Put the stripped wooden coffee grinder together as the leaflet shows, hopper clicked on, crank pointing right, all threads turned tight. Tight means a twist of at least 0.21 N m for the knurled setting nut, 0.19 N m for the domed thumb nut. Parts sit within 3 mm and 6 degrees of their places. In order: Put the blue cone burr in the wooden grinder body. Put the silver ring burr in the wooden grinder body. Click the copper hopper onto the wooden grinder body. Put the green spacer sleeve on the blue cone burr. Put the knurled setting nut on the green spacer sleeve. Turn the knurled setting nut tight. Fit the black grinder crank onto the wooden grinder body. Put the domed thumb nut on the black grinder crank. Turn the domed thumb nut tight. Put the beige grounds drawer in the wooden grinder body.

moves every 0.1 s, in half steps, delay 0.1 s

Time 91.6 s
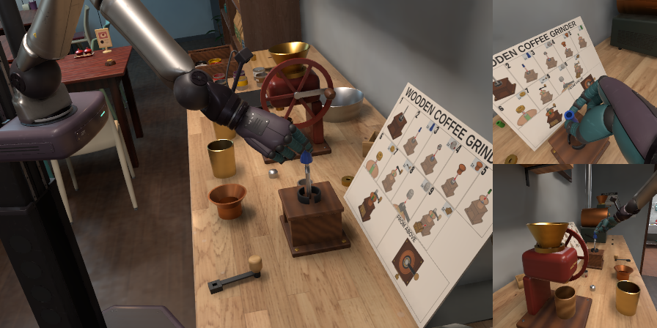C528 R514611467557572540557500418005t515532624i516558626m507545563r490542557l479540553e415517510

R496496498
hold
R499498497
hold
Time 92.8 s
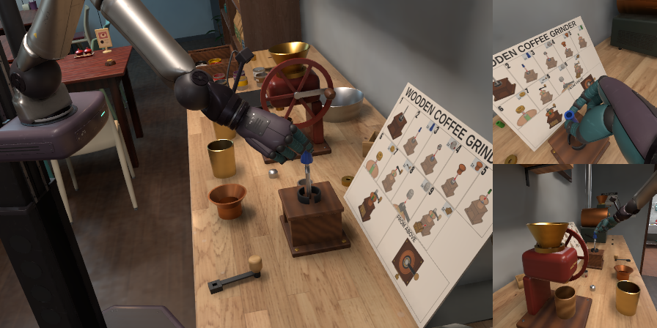C528 R514610466557572540557500418005t515532624i516558626m507545563r490542557l479540553e415517510

hold
hold
R497522501
R497548501
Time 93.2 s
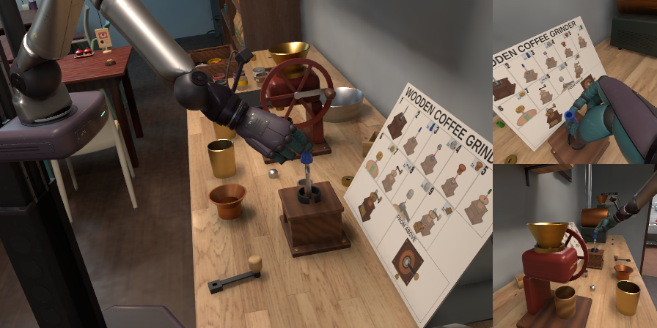C528 R514611466557572540557500418005t515532624i516558626m507545563r490542557l479540553e415518509

R497568501
R498574499
R498574499
R498572499
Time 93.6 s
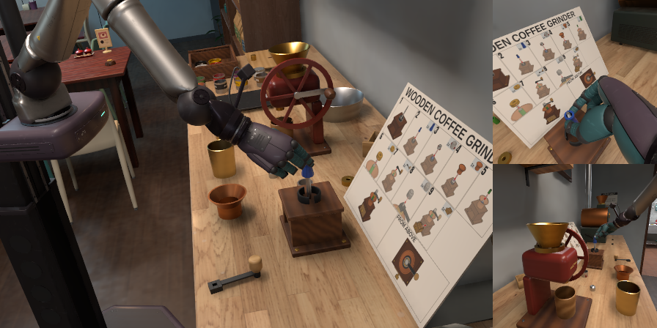C528 R514621466557572540557500418005t515532624i516558626m507545563r490542557l479540553e421524508

R497560501
R497544501
R497524501
hold
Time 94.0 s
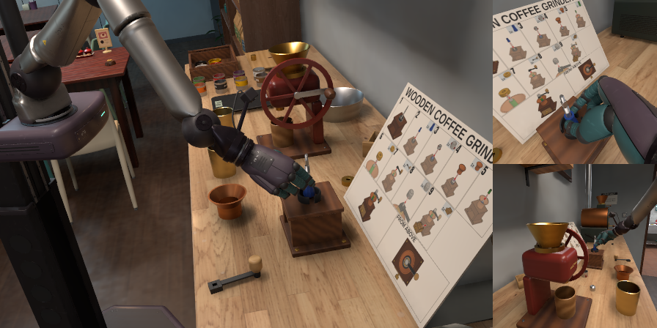C528 R514631466557572540557500418005t515532624i516558626m507545563r490542557l479540553e425530507

hold
hold
Rt501510497i502491497l500499500
Rt500503499i500497499
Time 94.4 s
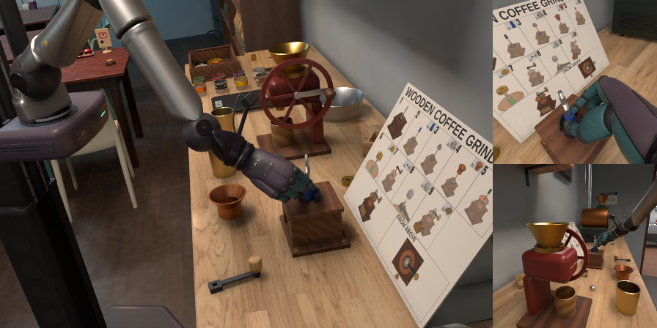C528 R514632466557572540557500418005t515532624i516558626m507545563r490542557l479540553e425530507

Rt500499500i500501500l500501500
Rt500497500i499503500l500501500
Rt500495500i499505500
Rt500486500i499516499m500498503r500500503l501499502
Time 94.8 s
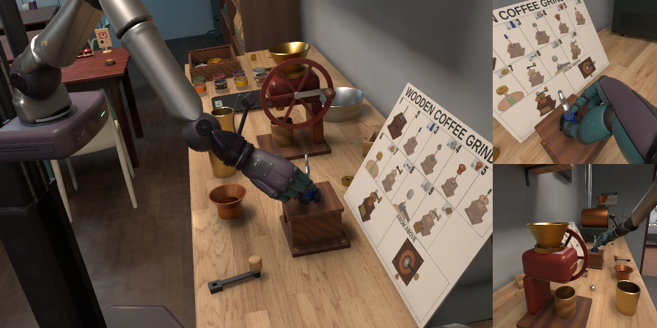C528 R514632466557572540557500418010t514528624i515561626m507545563r490542556l478540553e425530507

Rt501490500i500514500m500498505r500499504l501498503
Rt501494500i500509500m500499508r500497505l501499505
Rr500498505
Rm500501506r500499505l500500503
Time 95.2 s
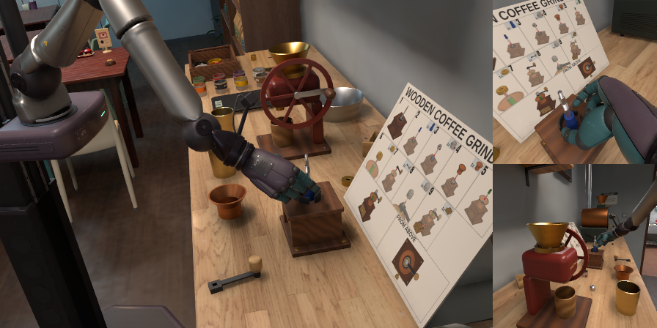C528 R514632466557572540557500418025t515519624i515575626m507543571r490540562l479539557e425530507

Rt500501500r500501503
Rr500500502l500500501
hold
Rr500500501
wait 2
R480474487t500490500i500510500
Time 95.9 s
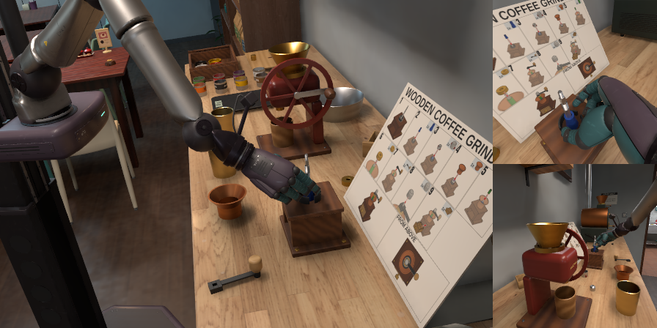C528 R514632466557572540557500418025t515519624i515575626m507544574r490540566l479539559e425530507

R459448479
R431434477
R411442489502500505500
R411466506510502516500
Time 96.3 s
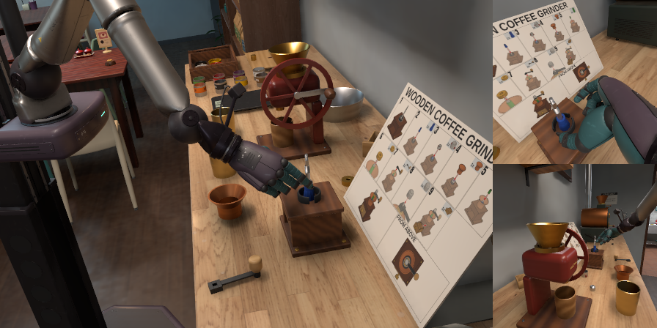C528 R504624463557572539556501417039t515510624i515584626m507544574r490540566l479539559e418522507

R425488519516506529500
R437508530518510539500
R446518539514514543500
R450526553507520542500
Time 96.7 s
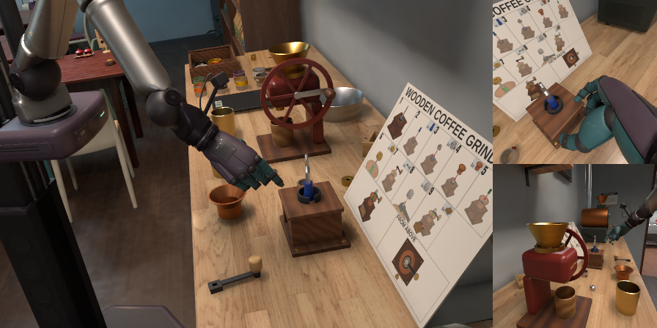C528 R492624467544578544551519416040t515510624i515584626m507544574r490540566l479539559e412515510

R454532566499524540500
R464540587490528533500
R477546601479528523500
R489544594477522510500
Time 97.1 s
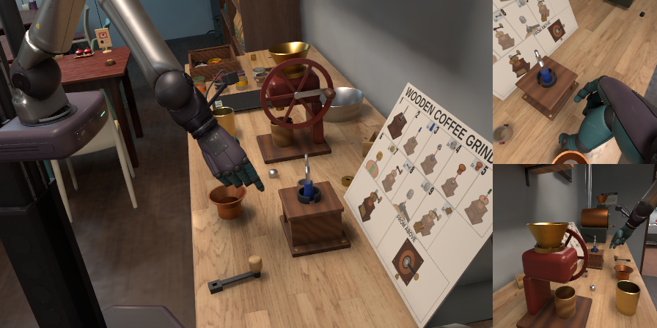C528 R486630480534587535533524409040t515509624i515584626m507544574r490540566l479539559e416513528

R499538576479514498500e489494483
R506528557482508491500e479496433
R511522549484506487500e487506430
R522522552486502479500e503520438
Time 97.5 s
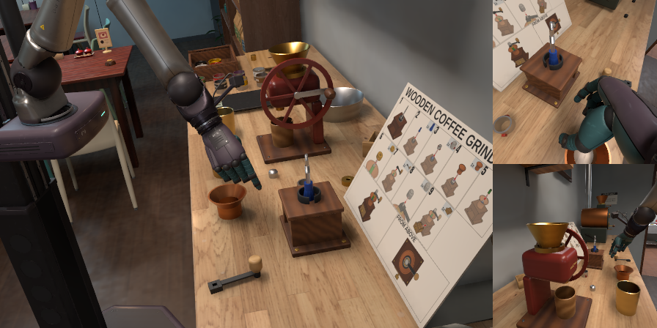C528 R486636490539590522527512404040t515509624i515584626m507544574r490540566l479539559e415512523

R535526559489498469500e518540431
R550526560494494461500
R562524559499492459500
R564520554502492467500
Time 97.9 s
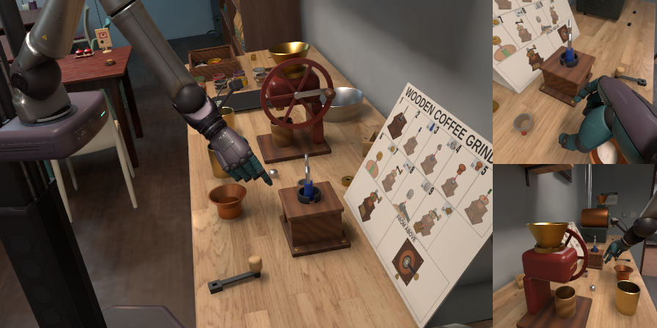C528 R494641500554582518530502405040t515509624i515584626m507544574r490540566l479539559e419520513

R563518549
R547512536
R527506521
R509502509501500498500
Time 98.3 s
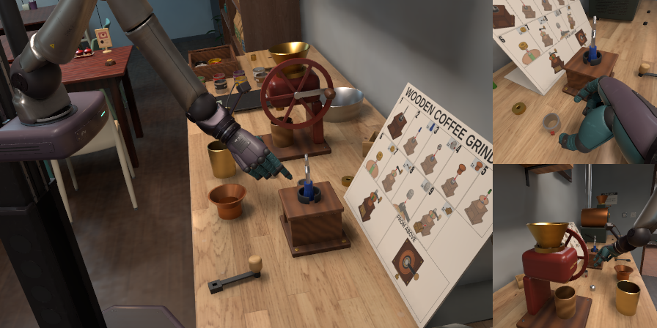C528 R504643507560577520532500405040t515509624i515584626m507544574r490540566l479539559e424526512

hold
hold
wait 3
R497500496
hold
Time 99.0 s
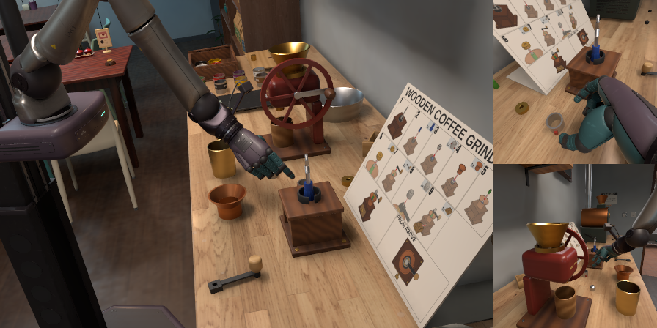C528 R504643507561577521532500405040t515509624i515584626m507544574r490540566l479539559e425526512

hold
hold
R500502500
R515520501500492500500
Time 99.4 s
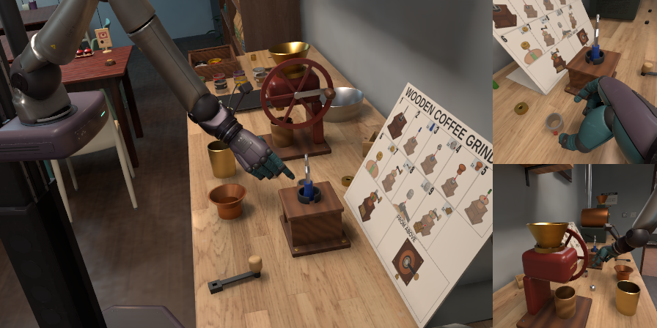C528 R504643507561577521532500405040t515509624i515584626m507544574r490540566l479539559e425526512

R532538503500486500500
R542552506500486500500
R545554510500490500500
R538548513
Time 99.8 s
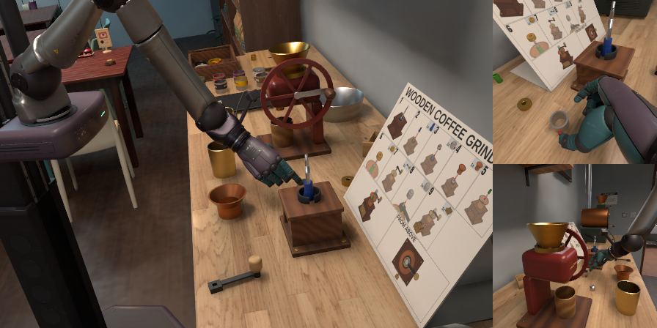C528 R510651508559577525538500408040t515509624i515584626m507544574r490540566l479539559e429534510

R531542514
R519528510
hold
hold
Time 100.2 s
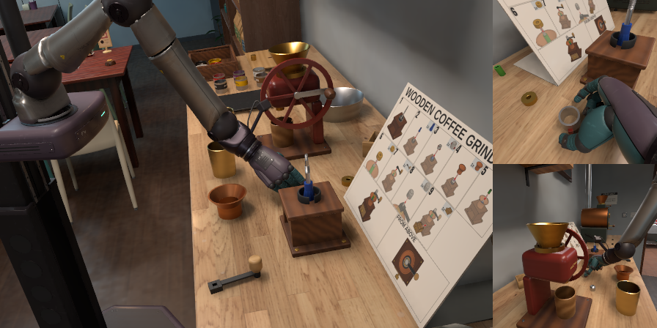C528 R515656510559577525539500408040t515509624i515584626m507544574r490540566l479539559e433540511

hold
hold
Rt500506500i500496500
R500498500
Ri500495500
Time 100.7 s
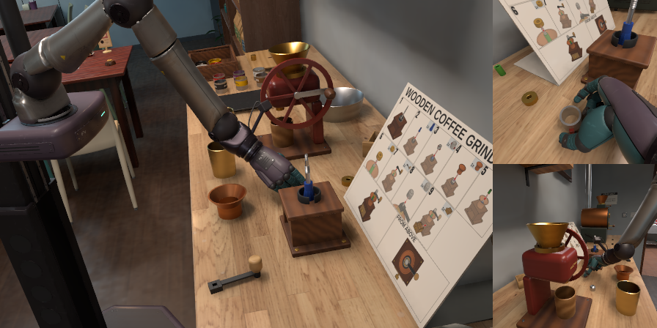C528 R515657510559577525539500408034t515514624i515582626m507544574r490540566l479539559e433540511

Rt500504500i500495500
Rt500503500i500495500
Rt500503500i500495500
Rt500503500i500495500
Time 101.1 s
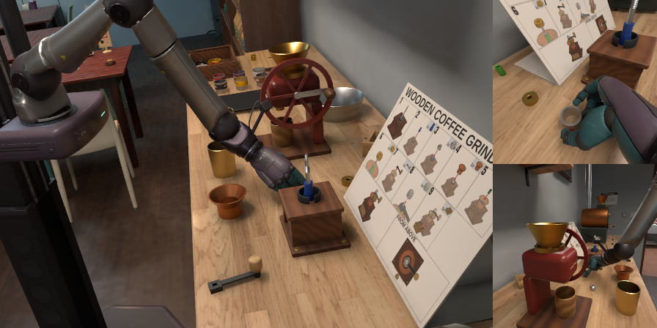C528 R515656510559577525539500408027t515517624i515576626m507544574r490540566l479539559e433540511

Rt500504500i500494500
Rt500504500i500494500
Rt500504500i500494500
Rt500499500i500498500
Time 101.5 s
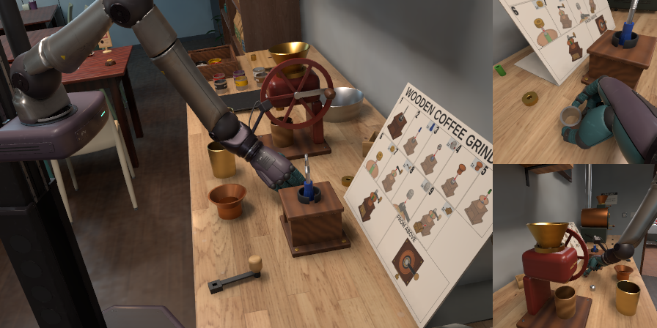C528 R515656510559577525539500408022t515521624i515571626m507544574r490540566l479539559e433540511

Rt500504500i501495499m500500499r500500499l500500499
Rt500504499m500500497r500500497l500501498
Rt500506499i500494499l501500497
Rm500500497r500500497l501501498
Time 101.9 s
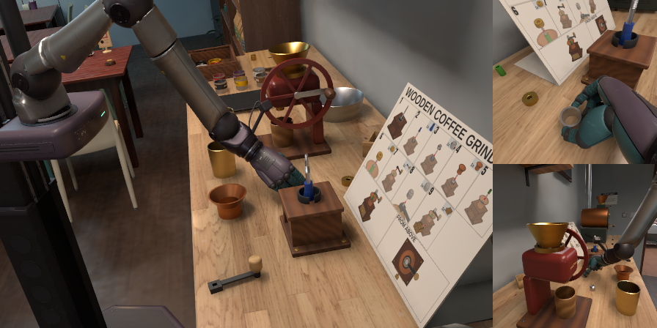C528 R515656510559577525539500408021t515521624i515569626m507544572r490540564l478539557e433540511

Rm500500497r500501498l500501498
Rr500501498
Rt501508499i501492498l500500499
Rt501513498i502487497m500500498r500501498l500500499
Rt501516497i502485496m500500497r500500497l500501498
Rr500500497
Ri502484496m500500497r500501497l501501498
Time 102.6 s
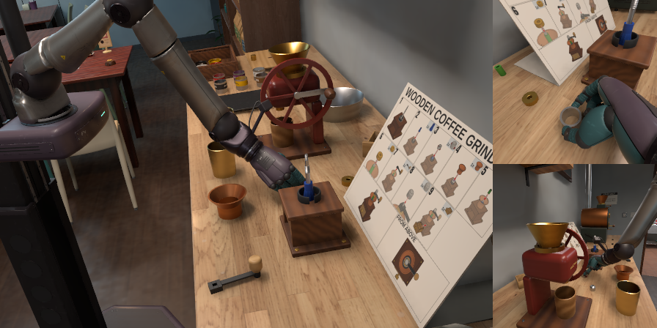C528 R515656510559577525539500408020t515522624i515569626m507544567r490541559l478541554e433540511

Rm500500497l500501498
hold
hold
Rm500501499r499501499l501499501
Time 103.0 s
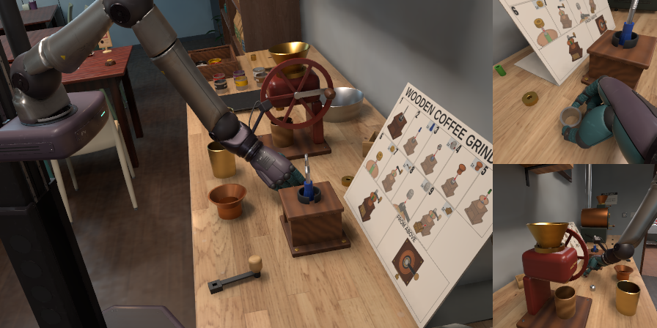C528 R515656510559577525539500408020t515522624i515568626m507545563r490543556l479541553e433540511

hold
hold
Rl501499501
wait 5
R497468501
R497434501501504498500
R497396494499514497500
R494378486499524497500
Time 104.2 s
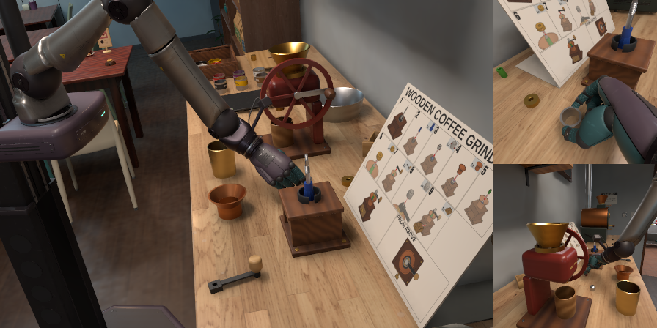C528 R515651510559577525538500408020t515522624i515568626m507545563r490543556l479540553e430533513

R496374469498530499500
R496378451500534500500
R495386432500534500500e452438531
R493394418501534498500
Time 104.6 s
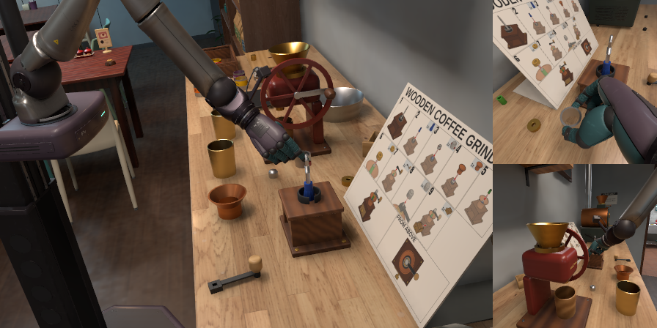C528 R515630503563576513522499402020t515522624i515568626m507545563r490543556l479540553e422520522

R492400408498536499500
R494404404498536499500
R494406404498534499500
R495410402500534500500
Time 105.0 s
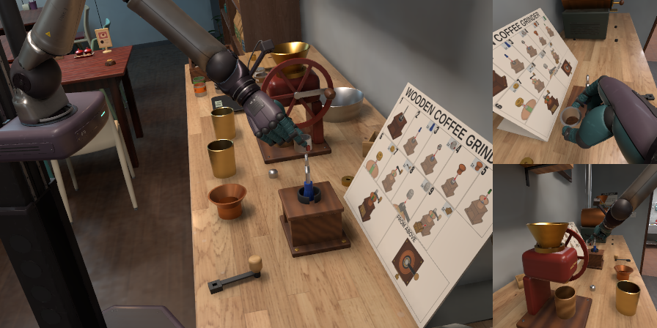C528 R514614488565576500501498400020t515522624i515568626m507545563r490543556l479540553e416514522

R494422400500534500500
R493442401498532499500
R493484427498526499500
R496522460498518499500
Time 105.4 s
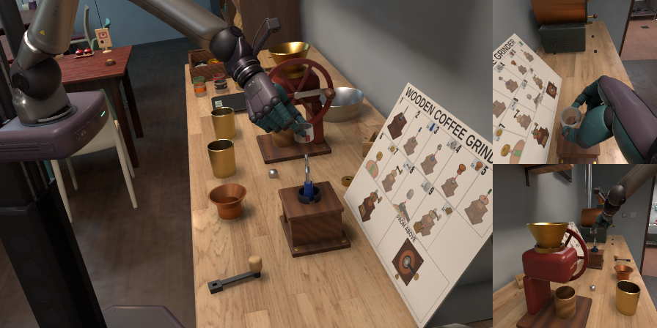C528 R514602471564576487483498402020t515522624i515568626m507545563r490543556l479540553e414513519

R497530485
R499518497
hold
R496500500500502500500
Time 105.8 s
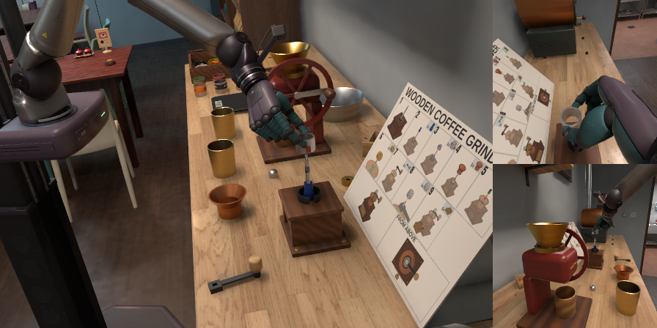C528 R514606467563576483477498403020t514522624i515568626m507545563r490543556l479540553e417515518

hold
hold
hold
R499524502
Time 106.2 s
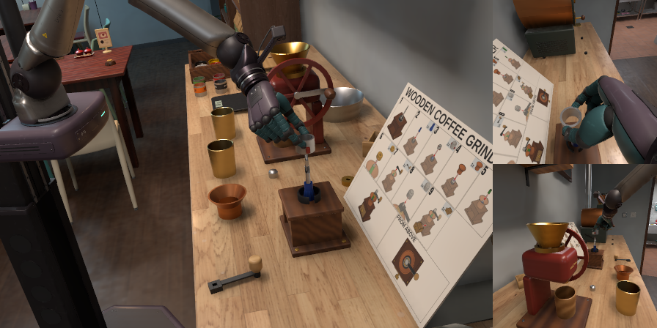C528 R513606467563576483476498403020t514522624i515568626m507545563r490543556l479540553e417516518

R499552502
R500578500
R498590499
R498592499
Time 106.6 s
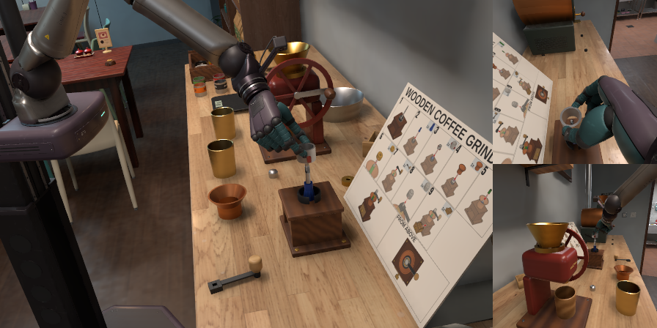C528 R514615467563576483476498403020t514522624i515568626m507545563r490543556l479540553e422521518

R496586500
R496570500
R496552500
R497540501
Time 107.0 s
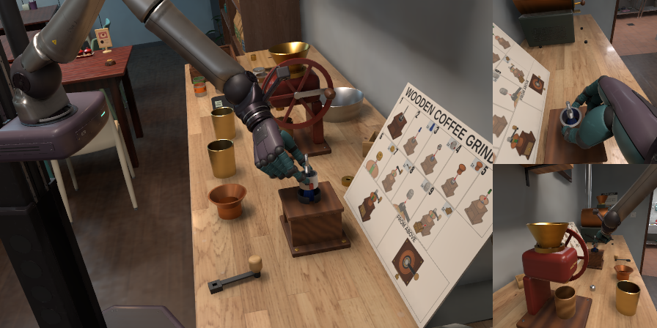C528 R514629467563576483476498403020t514522624i515568626m507545563r490543556l479540553e428528518

R497532501
R496524500
hold
R498502499
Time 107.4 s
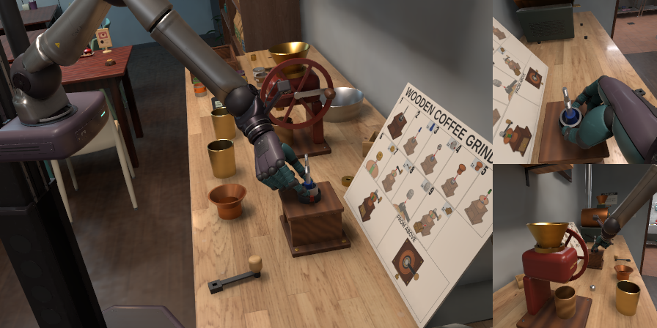C528 R514634467563576483476498403020t515522624i515568626m507545563r490543556l479540553e430531517

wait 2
Rt501512498i502488497l500499500
Rt500504499i500496499
Rt500499500i500501500l500501500
Rt500497500i500503500l500501500
Rt500495500i500505500
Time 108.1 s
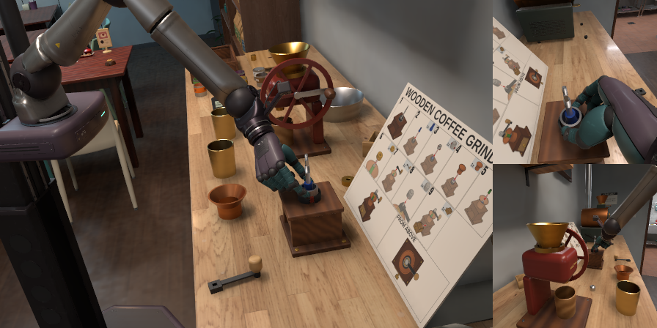C528 R514634467563576483476498403022t516520624i514570626m507545563r490543556l478540553e430531517

Rt500487500i501514500m500499505r500498503l501499502
Rt499487500i500511500m500499506r500499503l501499504
Rt499494500m499500506r500498506
Rt500501500i500501500m499500506r500499503l500500503
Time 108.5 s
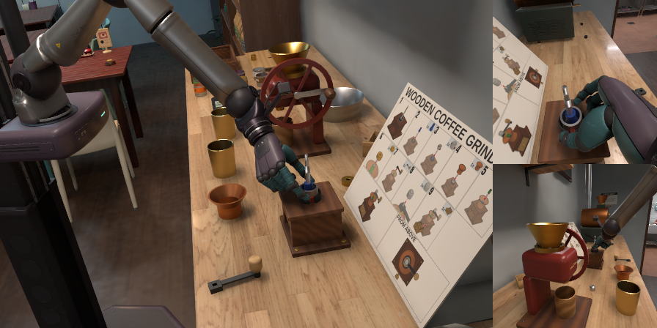C528 R514634467563576483476498403040t515508625i515582626m507544568r490542559l478540556e430531517

Rm500500505r500500502
Rm500499504r500500502l500500502
Rt500501500
Rr500500502
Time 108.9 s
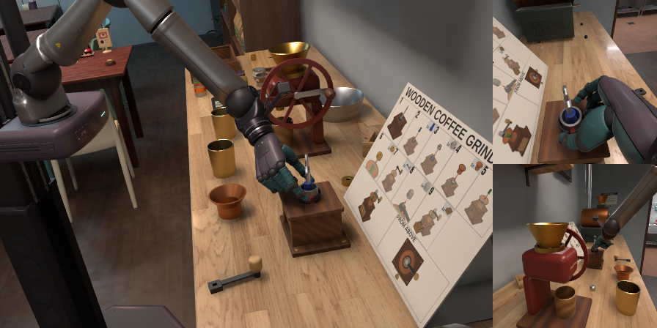C528 R514634467563576483476498403037t515511624i515583626m506543574r490541564l478539559e430531517

Rr500500502l501500501
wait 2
R485480503r500499501
R469460507
R456438511
R448430513
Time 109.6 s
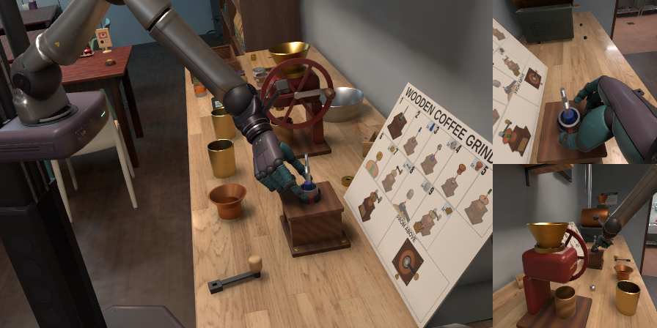C528 R511631468563576483476498403037t515511624i515583626m506543574r490540566l479539559e426526518

R452436513
R463448510
R477468506
hold
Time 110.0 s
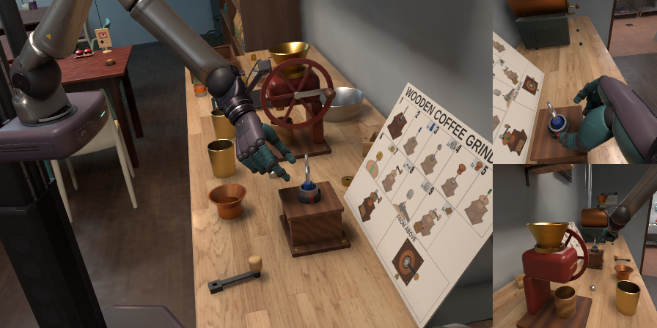C528 R504621470563576483476498403037t515511624i515583626m506543574r490540566l479539559e419517520

hold
hold
hold
R497498501i500501500m500500501
Rt500495501i502507501m499501512
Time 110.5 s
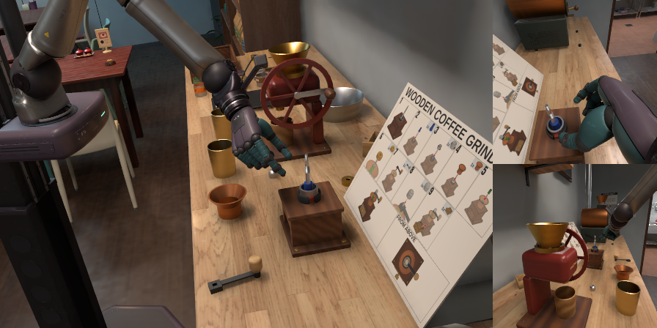C528 R503620470563576483476498403037t515511624i515583626m506543574r490540566l479539559e419517520

Rt500487501i505514501m499510532
Rt500481499i507517499m499538546
Rt500483498i506515498m501559537
Ri504509498m501546517
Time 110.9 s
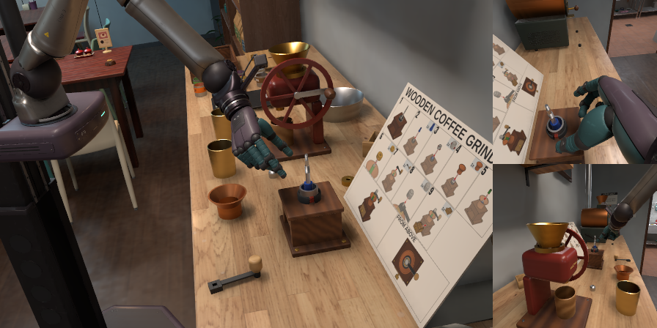C528 R503619470563576483476498403072t515495625i521599626m505565617r490540566l479539559e419517520

Rm501528502
Rm501511499
hold
Rm500502500
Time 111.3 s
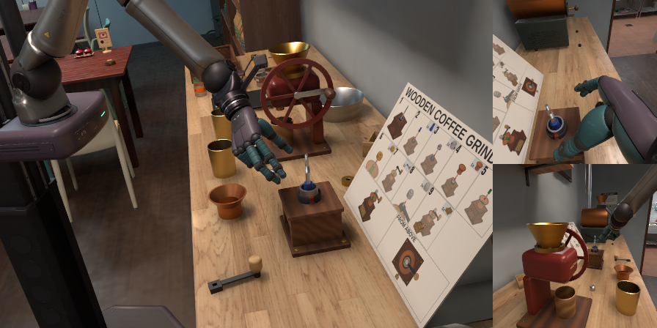C528 R503619470563576483476498403096t515488623i523606624m507606625r490540566l479539559e419517520

R496498500500498500500
R483504511503490508500
R466510523505480521500
R450516535507470531500
R446518539505466534500
